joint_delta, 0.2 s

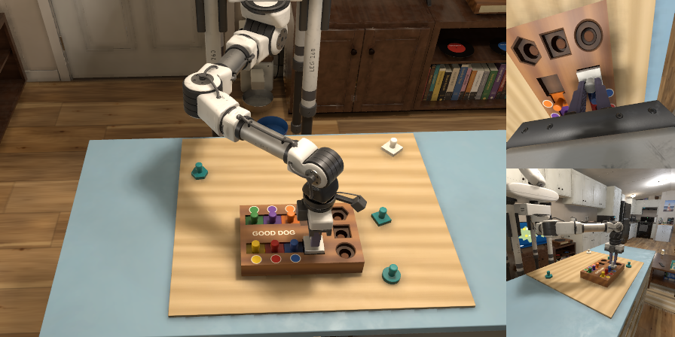R joints 32 95 -89 81 95 -92 -42, 825 89 89, 0 0 -100, 100 2 0, 17. Torso joints 602. Base. Camera 1606 -74 1093, -71 2 -71, 3 100 0

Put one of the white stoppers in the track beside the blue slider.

R500495497501496504501490 B500500500
